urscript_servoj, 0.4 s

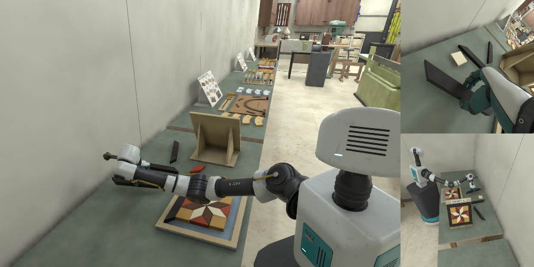R joints 52 45 58 -3 -106 82, 438 -688 63, 3 4 -100, -45 -89 -5, 30, tips 14 23 124, 23 67 125, 6 67 125, -10 41 57, -22 41 52. Torso joints 224. Base. Camera 506 256 745, -33 -84 -43, -93 36 1
servoj([0.9090, 0.7937, 1.0114, -0.0563, -1.8574, 1.4375])
rq_move(176)
set_thumb([0.014, 0.023, 0.124])
set_index([0.023, 0.067, 0.125])
set_middle([0.006, 0.067, 0.125])
set_ring([-0.010, 0.041, 0.057])
set_little([-0.022, 0.041, 0.052])
set_torso([0.224])
set_base([0.000, 0.000, 0.0000])

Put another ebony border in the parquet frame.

servoj([0.9923, 0.7622, 0.9410, -0.0641, -1.8815, 1.4647])
rq_move(215)
set_thumb([0.015, 0.037, 0.121])
set_index([0.023, 0.061, 0.123])
set_middle([0.006, 0.061, 0.123])
set_ring([-0.010, 0.044, 0.056])
set_little([-0.021, 0.041, 0.051])
set_base([0.000, 0.000, -0.0001])
